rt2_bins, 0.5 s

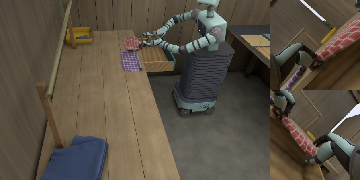R 630 -261 812, 67 0 -74, 74 0 67, 52, tips 13 7 105, 18 71 106, 3 72 106. L 700 -92 813, 65 -11 -75, -74 12 -66, 0, tips 13 -31 106, 18 -43 106, 3 -43 106. Base. Camera 1062 1789 1893, -13 -74 -66, -99 14 4

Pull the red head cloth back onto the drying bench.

0 144 128 118 128 128 128 15 128 119 128 128 138 128 128 138 128 128 128 128 128 128 128 255 128 128 128 128 128 128 128 128 128 128 128 128
